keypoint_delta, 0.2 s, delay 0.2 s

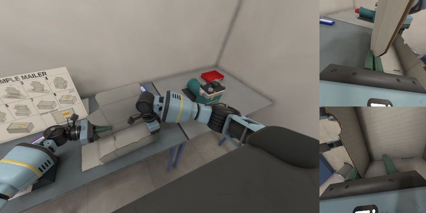R -29 524 287, 14 97 -18, -42 22 88, 56. L -257 488 314, 89 26 38, 39 -1 -92, 3. Base. Camera 1333, 0 73 69, 100 0 0

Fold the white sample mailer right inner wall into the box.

R500524507509474471530491437 L493499499497502505500501496
